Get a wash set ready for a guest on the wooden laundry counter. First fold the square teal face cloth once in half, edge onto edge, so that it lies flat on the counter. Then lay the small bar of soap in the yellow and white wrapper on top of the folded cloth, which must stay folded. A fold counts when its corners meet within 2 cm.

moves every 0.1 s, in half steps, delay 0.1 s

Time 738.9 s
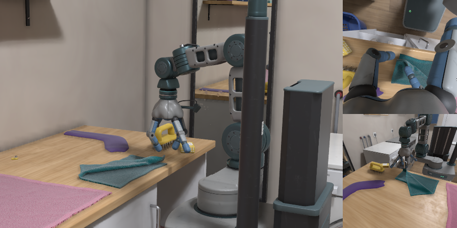C511 R500613709500600500414500450041t500470657i624500638m500530657r376500638e556531666

R423484481500530500500
R407500476499536497500
R406506475500536500500
R406506475500536500500e438512523
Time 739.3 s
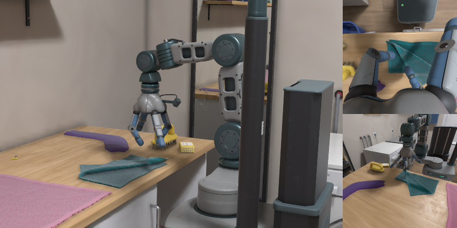C511 R484609704501600500405501470041t500470657i624500638m500530657r376500638e547531669

R408506474499536502500
R410508475499536502500
R406506475499534502500
R407506476500534500500
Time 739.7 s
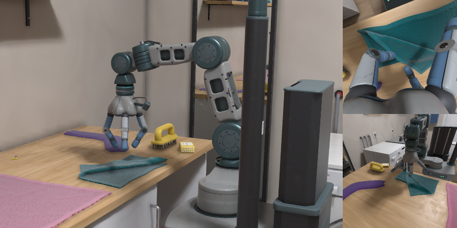C511 R464611698501600500400501496041t500470657i624500638m500530657r376500638e532534673

R411506477502536501500
R417508478502536501500
R430508480501536503500
R449510487501536503500
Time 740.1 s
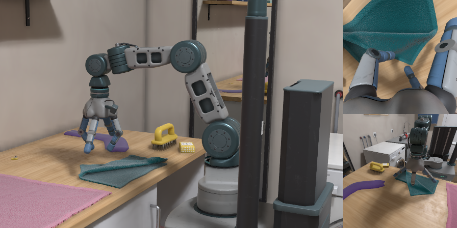C511 R445612693501600500403501523041t500470657i624500638m500530657r376500638e516537675

R467512491499532502500
R485508495500520500500
R496502500
hold
